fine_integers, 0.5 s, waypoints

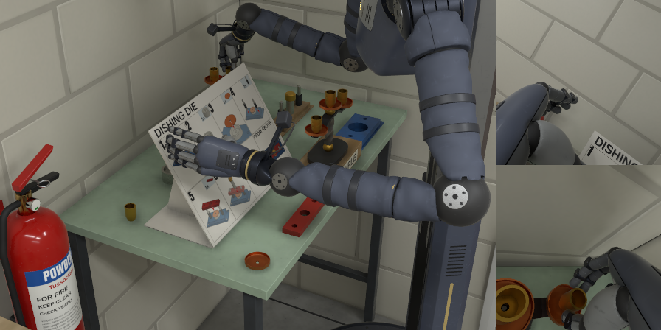R 392 -562 143, 0 0 -100, 37 -93 0, 29, tips 16 25 124, 24 69 125, 6 69 125, -9 40 60, -21 40 55. L 476 133 303, 36 -91 -18, -90 -29 -32, 96, tips 15 12 123, 21 -106 124, 4 -106 125, -13 -107 122, -28 -104 102. Base. Camera 446 1399 989, -4 -86 -51, -100 6 -2
39186,-56188,14292,30834,5925,51,2901,1552,2488,12419,2356,6915,12540,586,6863,12527,-940,3987,6040,-2142,3976,5477,47645,13320,30264,15039,-14300,15648,9600,1502,1198,12309,2112,-10564,12424,395,-10618,12530,-1257,-10691,12154,-2813,-10437,10222,0,0,0

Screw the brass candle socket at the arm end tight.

39278,-56019,14257,28360,13483,20,3025,1559,2387,12416,2363,6907,12546,586,6970,12527,-940,4087,6340,-2041,3876,5677,47625,13295,30286,15038,-14306,15647,9600,1502,1195,12310,2112,-10562,12425,395,-10616,12531,-1257,-10692,12153,-2813,-10436,10223,6,-3,0
